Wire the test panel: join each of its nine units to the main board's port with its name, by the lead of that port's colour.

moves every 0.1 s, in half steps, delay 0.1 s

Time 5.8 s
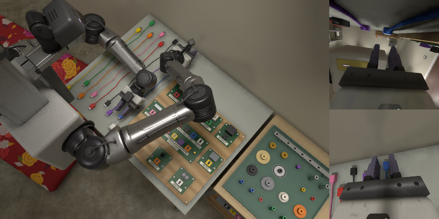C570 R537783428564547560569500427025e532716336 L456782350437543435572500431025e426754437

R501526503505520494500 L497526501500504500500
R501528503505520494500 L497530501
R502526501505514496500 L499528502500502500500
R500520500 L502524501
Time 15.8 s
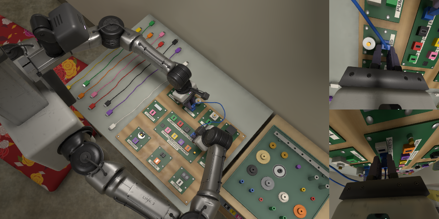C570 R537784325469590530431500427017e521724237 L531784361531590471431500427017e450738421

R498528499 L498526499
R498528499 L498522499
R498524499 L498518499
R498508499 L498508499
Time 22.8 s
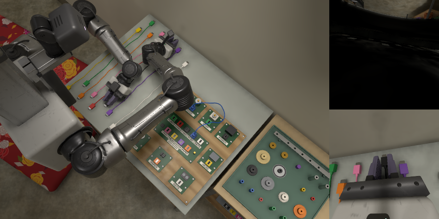C570 R516790446562542566573500432018e515729350 L440790366437542434573500431018e414754455

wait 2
R500494500497502501500 L500496500503502497500
R503486499497506503500 L502488501504506495500
R504472495493510508500 L504476500509512493500
R506460490491516512500 L511466498513516488500
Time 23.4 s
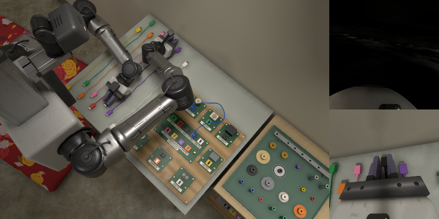C570 R516789446563544564572500430017e515728351 L440789366437544436571500430017e415752455

R513446477487520516500 L521452495517522483500
R519440467486524520500 L530442495518526481500
R526440454487526523500 L540438492519526479500
R530444445487526523500 L546438492517526479500
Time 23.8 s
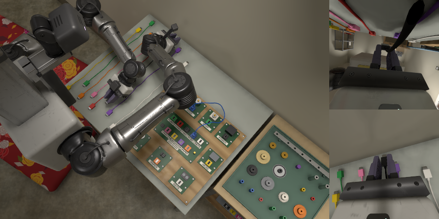C570 R519777441565557550560501420017e518717347 L444778365434559454559502419017e427738450

R534450436487526523500e526454456 L549440491516528476500e557422458
R536454430489526523500e529460449 L551444490516528476500
R540462425491526524500e531468443 L552446488514528475500
R541468422491526524500e531476437 L553450486514528475500
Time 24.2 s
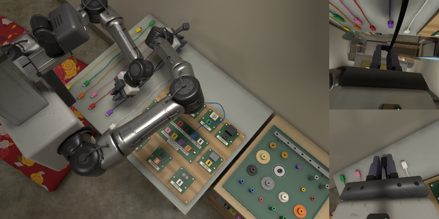C570 R526767427562571533544503410017e524709337 L454766363438574474542504410017e438723441

R543470418492526525500e530480434 L553452486512528475500
R542474415494524526500e530484430 L555458485510528474500
R542474414494524526500e527484425 L555460485509528471500
R543476412494524526500 L556464483509528471500
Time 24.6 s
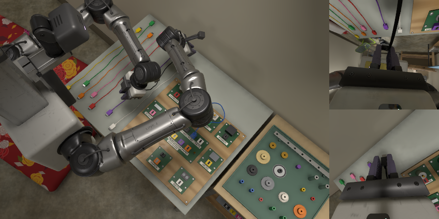C570 R534762413554582521529505404017e528706326 L464758361448585490527505404017e443715434

R541476411496524526500 L555468481506526472500
R541476411499524525500 L557472481506526472500
R541478411499524525500 L559476480505528472500
R540478408501524526500 L560478478503528471500
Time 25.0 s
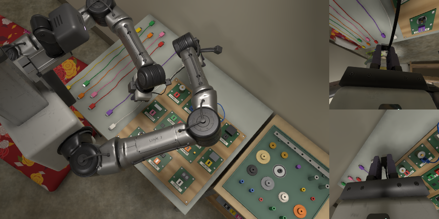C570 R542757395541591511511506401017e533705309 L476751357465594503509506401017e448707424

R540478408501524524500e508496413 L561482477501528470500
R538478408501522524500e504496413 L563486477501526470500
R538480409504522523500e501504415 L565492476499526470500
R538482409506522524500e499510416 L563496475498528471500
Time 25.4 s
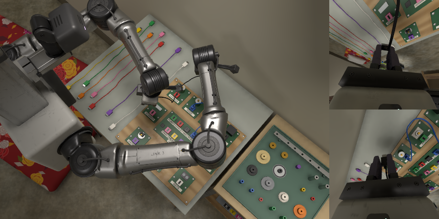C570 R550752376525597506494508400017e535705291 L488747353486599509491508401017e450703417

R536484409506522524500e494510416 L564500474496528471500
R536486409506524524500e491512419 L567504472494528472500
R535494411508524524500e489514425 L567512472494528472500
R534502412509524525500 L565518472493528474500
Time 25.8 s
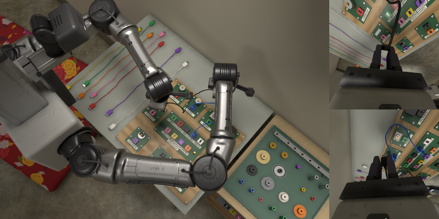C570 R558749357510599507476509403017e534707274 L502747347508599508473509404017e453703412

R531512415510524523500 L560528472491528473500
R531522415512524524500 L558538473491530475500
R527536420514524525500 L553550474491530475500
R525552426517526524500 L549560474492530477500e509546495
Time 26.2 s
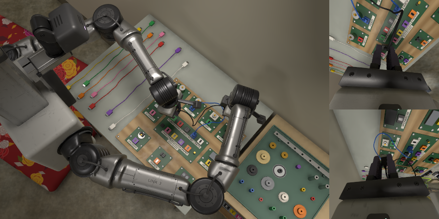C570 R565751339495599515458511410017e531712259 L514752341527596499456511411017e455708409

R520570439517526522500 L540574475490530481500e508554497
R517582451517526522500 L531584480491530486500e503562503
R511584466516522519500 L520584488494526489500e503560503
R506576479514520514500 L509572493497520492500
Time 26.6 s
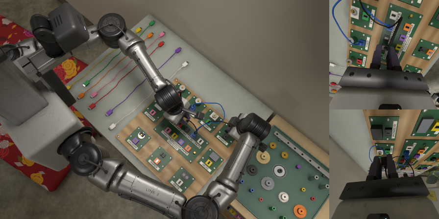C570 R569764326482594528441513420017e527719248 L523766336538592486439513422017e456719408

R501554492510514508500 L503552497498512495500
R501536496507508505500 L500536500498506499500
R502514501
L502504501500502500500
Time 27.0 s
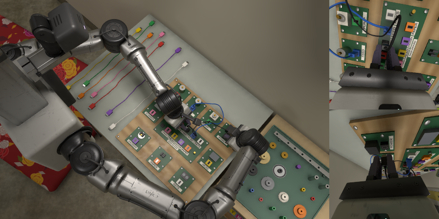C570 R570776323479590538432514428017e526723245 L525778336539590480432514428017e456727409

R500500500500500500500
L500500500
R500502500 L498502499
R501514503501500503500 L499512502500498500500
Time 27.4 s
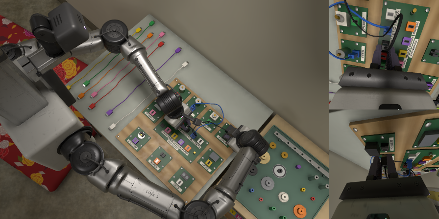C570 R570777323479590538432514428017e526723245 L525778336540590480431514429017e456727409

R501526503 L501524503
R499526502 L499524502
R500518500 L498518499
R501510498 L499510497
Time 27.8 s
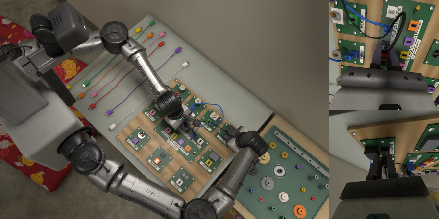C570 R570781324477590538431513428017e526725246 L525782336540590480432514428017e456730408

R499504497 L499506497499500502500
R498504495497500501500 L497502497497500503500
R496504494493500506500 L495504496493500506500
R497506497490500509500 L497506497490500509500
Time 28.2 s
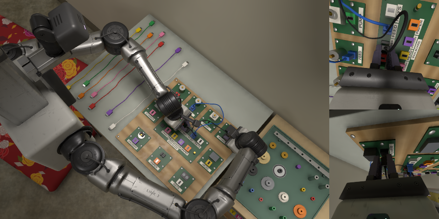C570 R570782323477590538431513428017e527725247 L525783336539590479432513428017e456731409

R500508500487500510500 L500508500489500511500
R501510503487500510500 L502510501489500511500
R503510503488500508500 L501510503490500509500
R502510501491500505500 L502510501495500507500
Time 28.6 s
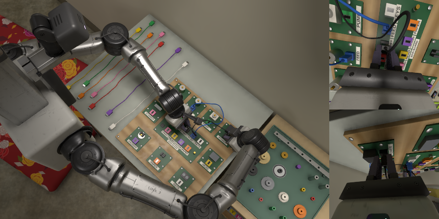C570 R570782324470590532431503428017e529725251 L525783336533590472431503427017e455734410

R500510500 L502510501499500504500
hold
hold
R498518499502500494500 L500514500
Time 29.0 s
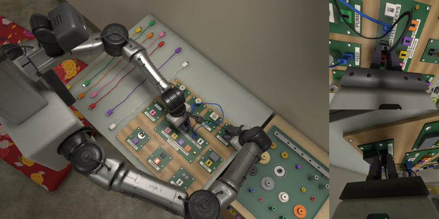C570 R570782324468590530431499427017e529725252 L525784336531590470431500428017e455734409

R499524497505500493500 L500520500
R497526497 L498524499
R497528497 L498528499
R496528499
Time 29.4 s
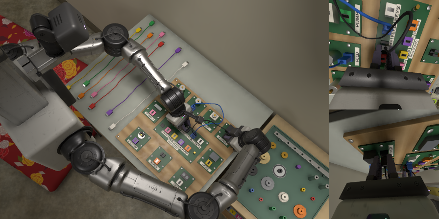C570 R570783324469589533431503427017e529726251 L525785336531590470431500427017e455736410

R496524499 L497518501
R496508499494502498500 L498508499e501494496
R498498499e503492503 L498498499
R498496499494500500500e502490505
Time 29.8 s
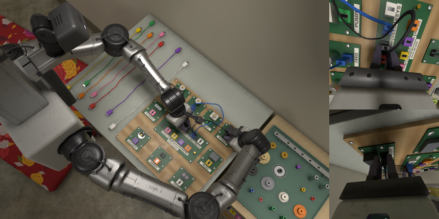C570 R570784324470590532431503428017e529726251 L525785336531590470431500427017e455735409

Re502492505 L500496500
hold
hold
hold
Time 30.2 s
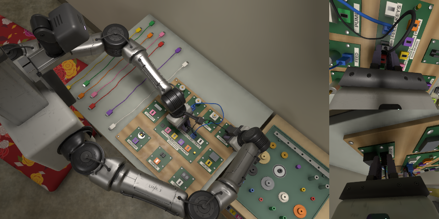C570 R570784324471591530431502428017e529725252 L525785336531591471431500427017e456734409

R498498499501500503510 L500498500500500500510
R498498499501500503504 L498498499500500500508
hold
hold
R501498498 L499498502
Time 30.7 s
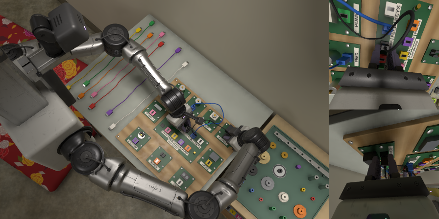C570 R570783324470590531431502428021e529725252 L525785336531591471431500427025e456734409

R503490497 L498490506
R507478494 L493478508
R513456488497496497500 L487456512501496503500
R516434487494492493500 L481434516504492506500
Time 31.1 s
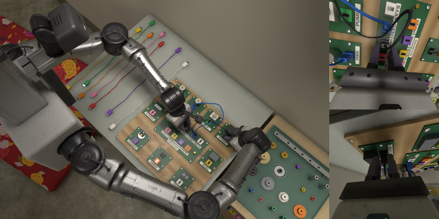C570 R571781323470590531431501428021e529724251 L524782337531591471431500427025e455733410

R511416500490484487500 L479412515508484512500
R500408517486476482500e506462517 L476402512515476517500e504416489
R486410542483472478500e511458532 L468406509517472522500
R476420557483470476504e514458542 L460416510517470524500
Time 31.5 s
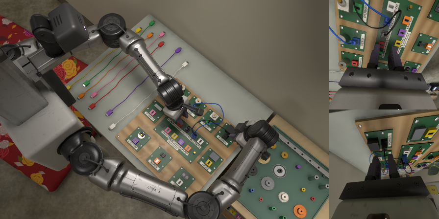C570 R572763324476595520441502419021e530717254 L519764340526595482442500419025e455716411

R465436572484470474500e513460548 L447432514514470525500
R461450583486470475500 L440446517513472527500
R456464595487472473500 L432460521512472529500
R455474598489472474500 L425472520511472528500
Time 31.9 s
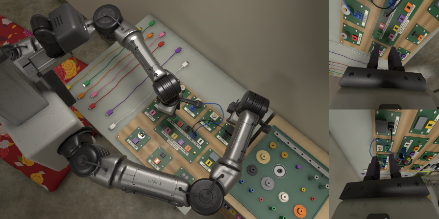C570 R565750339491599505460501409025e533709266 L508750343510599495460500409025e454706410

R454486602491472473500 L420484524510470530500
R451498603493472474500e509474581 L414494527508470529500
R451508603494472472500 L414504528505472530500
R452514601494472472500 L412512528505472530500e483500538
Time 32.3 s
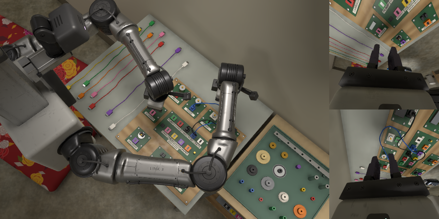C570 R557748357508600499476501403025e535706278 L494747347494600502477500403025e452704414

R452520601496472471500 L414518527505472532500
R449522598498472471500 L415522525501472530500
R448524595500470472500e492492587 L418526522499470530500
R448528594502470473500e489494584 L421530521499470530500
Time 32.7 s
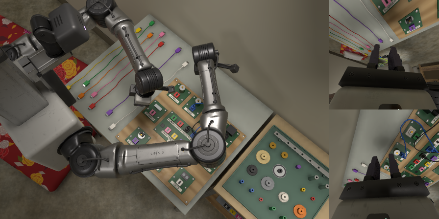C570 R546752380531595500499501400025e534703301 L474750353471596500499500400025e447706425

R447528591503472471500e484496584 L424532518497470531500
R444530588505472472500 L426534514494472532500
R442528589506472472500 L428534513494472532500
R440530588507472471500 L432534510493472529500
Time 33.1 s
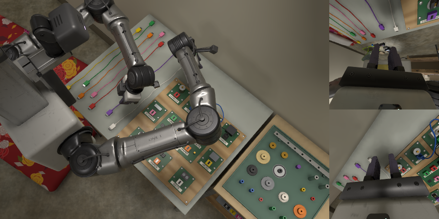C570 R535758399548587511520501402025e531703318 L459757356452587490520500402025e442714434

R437530589509472471500 L434536509492472527500
R433532588508470473500 L432538510491472529500
R432532587510472474500e462516582 L430540509489472528500
R432536587513472473500e457520582 L431542507487470527500
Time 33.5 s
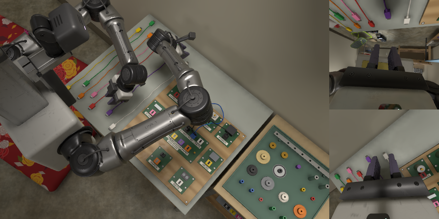C570 R522764417561575526539500408025e524707335 L445764358439575474539500408025e435725444

R432538585515472474500e454526579 L432544508485470526500
R433542583516470476500 L434544511483472526500
R439546575516470476500 L435546511484472524500
R447546565518472477500 L442546512483472521500
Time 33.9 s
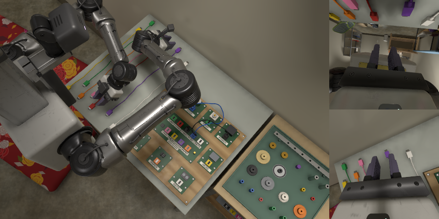C570 R509771433565562543555501416025e517711347 L432772360434561456555500417025e425735452

R460542547516476481500 L456544508484474519500e429552532
R473538530515478484500 L472536506485478516500e440546522
R490526513511484489500 L488524504489486511500e461532513
R499516504507490492500 L497516501493492506500
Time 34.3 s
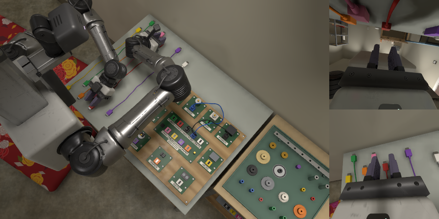C570 R500780443564547561569500427025e511719355 L423780361436546438570500428025e411746459

L502508501497496503500
R500502500
hold
hold
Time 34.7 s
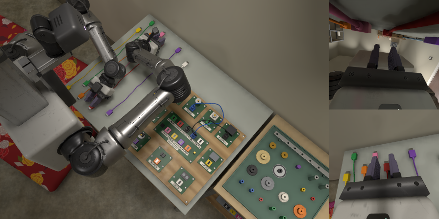C570 R500782444563542565572500431025e511721355 L422783362437542434572500431025e407750460

R503512499 L500510500
R503522499 L502520501
R501530498 L501528503502498501500
R498530499500498500500 L501528503
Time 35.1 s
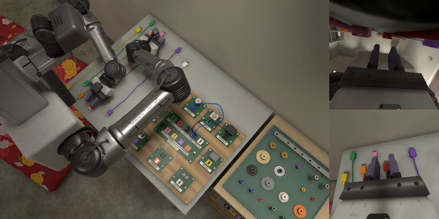C570 R500784444563542565572500431025e511723356 L422785362437542434572500431025e407751460

R498526499 L499524502
R500520500 L500518500
R500510500 L500510500
hold
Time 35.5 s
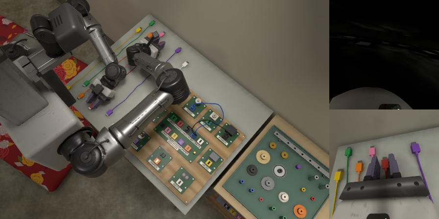C570 R500790444562542566572500431025e510727356 L422790362438542434573501432025e407753459

hold
R500500500500500500475 L500500500501500498475
hold
hold
hold
